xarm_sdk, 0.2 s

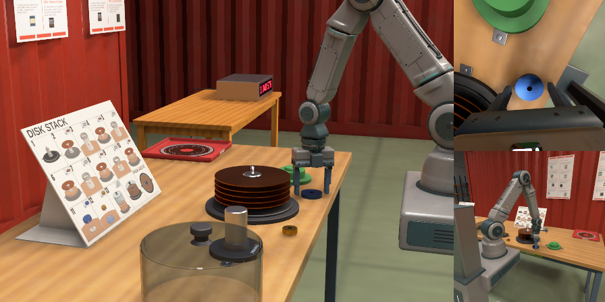R 421 -132 19, 0 0 -100, -89 -45 0, 76. Base. Camera 149 1524 547, 29 -93 -24, -95 -30 0
arm.set_servo_cartesian([421.3, -131.5, 19.2, -179.7, 0.2, -63.4])
arm.set_gripper_position(585)
base.move(0.0, 0.0, 0.0)

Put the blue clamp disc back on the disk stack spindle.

arm.set_servo_cartesian([421.2, -131.4, 13.3, -179.6, 0.0, -63.4])
